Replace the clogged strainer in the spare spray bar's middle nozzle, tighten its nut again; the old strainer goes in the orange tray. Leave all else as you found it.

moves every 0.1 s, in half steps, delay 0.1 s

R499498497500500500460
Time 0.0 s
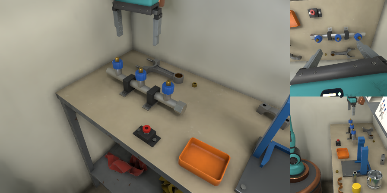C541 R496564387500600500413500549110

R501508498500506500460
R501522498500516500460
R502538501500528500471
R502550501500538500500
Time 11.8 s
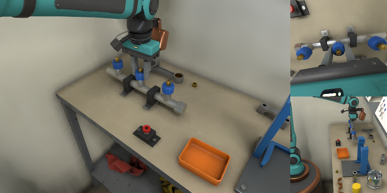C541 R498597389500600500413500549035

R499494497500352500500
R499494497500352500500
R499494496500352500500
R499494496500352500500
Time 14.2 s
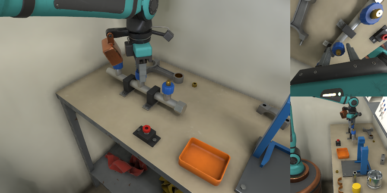C541 R498597389500600500503500400047

R499498497502648501500
R499498497502648501500
R499498497502648501500
R498498499500648500500
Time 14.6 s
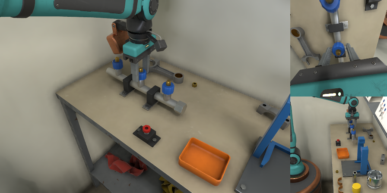C541 R498597388500600500436500423047

R500498500500648500500
R500498500500646500500
R499498497500646500500
R499498497500648500500
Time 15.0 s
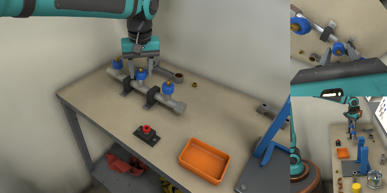C541 R498597389500600500400500494047

R499498497500648500500
R498498499500648500500
R498498499500648500500
R498498499500648500500
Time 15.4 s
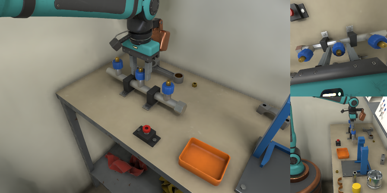C541 R498597388499600500428499569047

R499498497498648499500
R501498498498648499500
R501496498498646499500
R500496500500646500500
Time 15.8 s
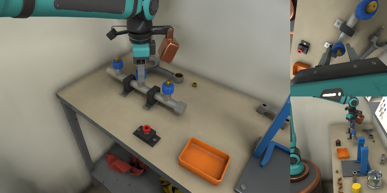C541 R498597388500600500502500600047

R498496499500646500500
R498498499500648500500
R499498497500648500500
R499498497500648500500
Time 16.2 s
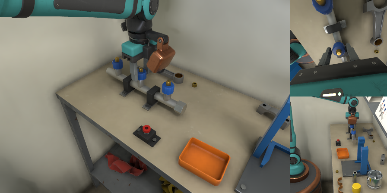C541 R498597388500600500575500567047

R499498497500644500500
R498498499500624500500
R500498500500598500500
R500498500500560500500
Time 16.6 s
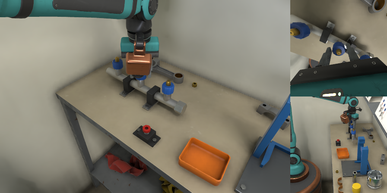C541 R498597388500600500600500496047

hold
R499498497499510502500
hold
hold
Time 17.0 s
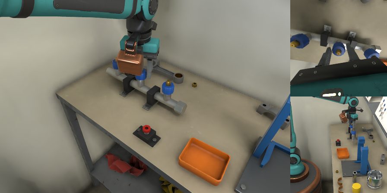C541 R498597388500600500597500477047

R498498499500500500500
hold
hold
R501498498500500500460
R501498498500500500460
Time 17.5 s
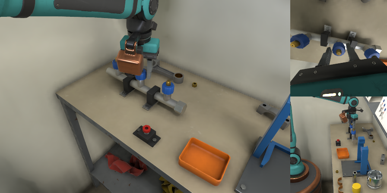C541 R498597389500600500597500477047

R501498498500500500460
R499498497500500500490
R499498497500500500490
R499498497500500500490
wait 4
R499496497500486500500
R499494497500466500500
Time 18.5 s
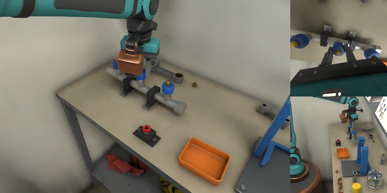C541 R498597388500600500597500477036

R499494497500426500500
R499494497500392500500
R499494497500366500500
R499494497500356500500
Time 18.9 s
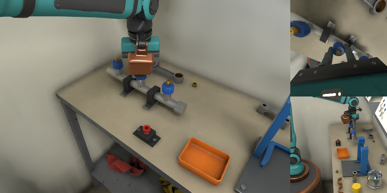C541 R498597388500600500599500517036

R499494497500352500500
R499494497500352500500
R499494497500352500500
R499494497500352500500
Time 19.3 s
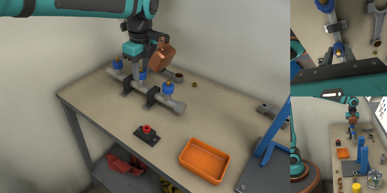C541 R498597388500600500555500583036

R499494497500350500500
R499494497500350500500
R497494497500350500500
R497494497500352500500
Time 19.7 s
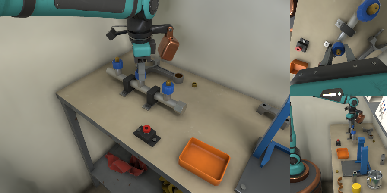C541 R498597389500600500467500594036

R497494497500352500500
R497494497500352500500
R497494497500350500500
R499494497500350500500
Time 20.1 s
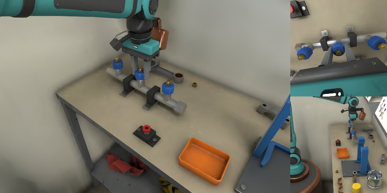C541 R498597389500600500413500549036

R499494497500350500500
R499494497500352500500
R499494497500352500500
R499494497500352500500
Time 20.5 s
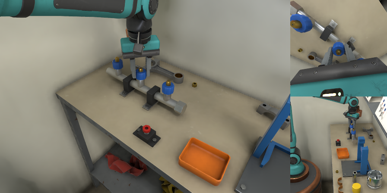C541 R498597389500600500405500470036

R499494497500350500500
R499494497500350500500
R499494497500350500500
R499494497500352500500
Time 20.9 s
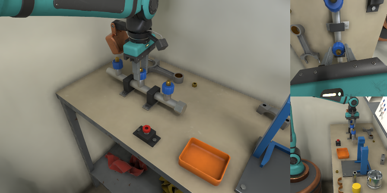C541 R498597389500600500458500409036

R499494497500352500500
R499494497500356500500
R499494497500376500500
R499494497500402500500
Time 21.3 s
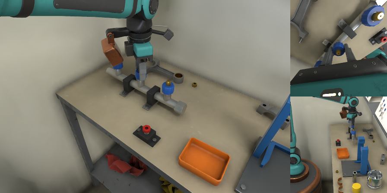C541 R498597389500600500538500407036

R499494497500440500500
hold
hold
hold
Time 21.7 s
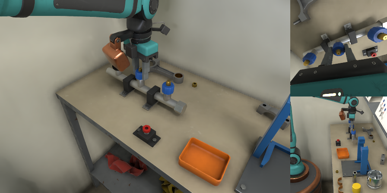C541 R498597388500600500567500425036

hold
R499496497500514500511
R499498497500534500500
R499500497500572500500
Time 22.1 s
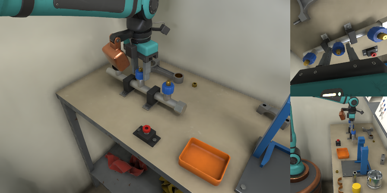C541 R498596388500600500565500424047

R500502500500606500500
R500500500500632500500
R500498500500644500500
R499498497500648500500
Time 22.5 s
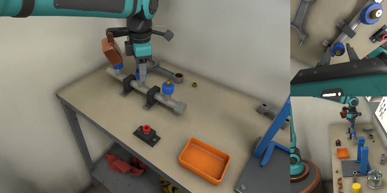C541 R498597388500600500513500401047

R499498497500648500500
R499498497500648500500
R499498497500648500500
R499498497500648500500
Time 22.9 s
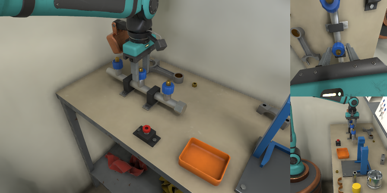C541 R498597388500600500436500423047

R499498497501648498500
R498498499501646498500
R498498499501646498500
R500498500502646501500
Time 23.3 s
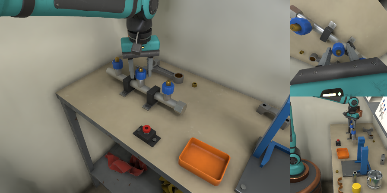C541 R498597388500600500400500495047

R501498498502648501500
R501498498500648500500
R499496497500648500500
R498496499500648500500
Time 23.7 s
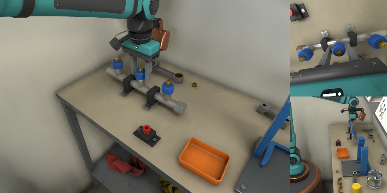C541 R498597388499600500428500569047

R498498499500648500500
R498498499500648500500
R498498499498648499500
R498498499498648499500
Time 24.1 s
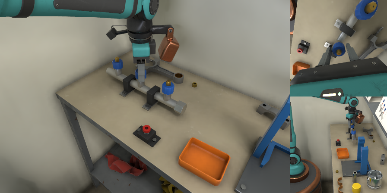C541 R498597388500600501502499600047

R499498497498648499500
R501498498500646500500
R501498498500646500500
R500498500500648500500
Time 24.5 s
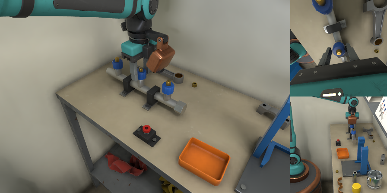C541 R498597388500600500575500567047

R498498499500644500500
R498498499500624500500
R499498497500598500500
R499498497500560500500
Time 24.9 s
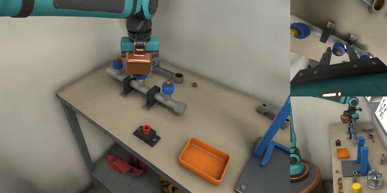C541 R498597388500600500600500496047

hold
R501498498500510500500
hold
hold
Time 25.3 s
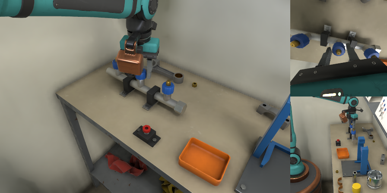C541 R498597388500600500597500477047

R498498499
R498496499500500500460
R498496499500500500460
R499498497500500500463
hold
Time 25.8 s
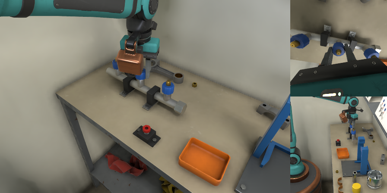C541 R498597388500600500597500477036

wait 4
R498496499500486500500
R498494499500466500500
R498494499500428500500
R499492497500396500500
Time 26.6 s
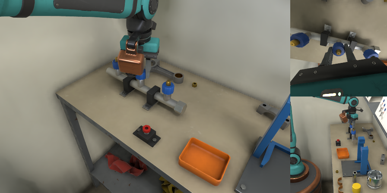C541 R498597388500600500598500483036

R499492497500372500500
R499492497500362500500
R499492497500360500500
R498492499500358500500
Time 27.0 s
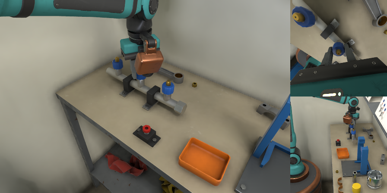C541 R498597388500600500585500552036

R498492499500358500500
R499492497500358500500
R499492497500358500500
R497494497500358500500
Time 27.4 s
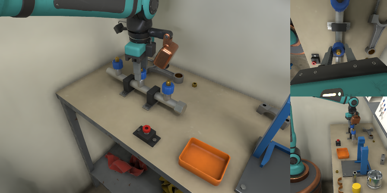C541 R498597389500600500523500597036

R497494497500358500500
R497494497500358500500
R497494497500358500500
R497494497500358500500
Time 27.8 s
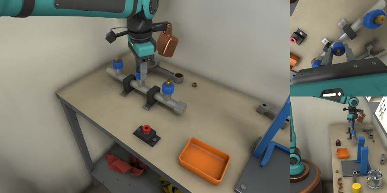C541 R498597389500600500455500590036

R497494497500358500500
R497494497500358500500
R499494497500358500500
R499494497500358500500
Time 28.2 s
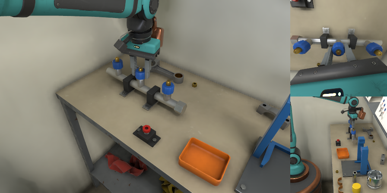C541 R498597389500600500405500531036

R499494496500358500500
R499494496501358498500
R499494496501358498500
R499494497501362498500
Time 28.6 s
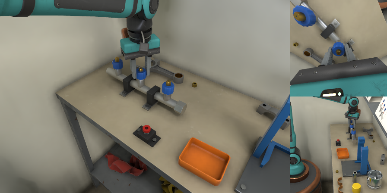C541 R498597389500600500411500454036

R499494497500380500500
R499494497500406500500
R499496497500440500500
hold
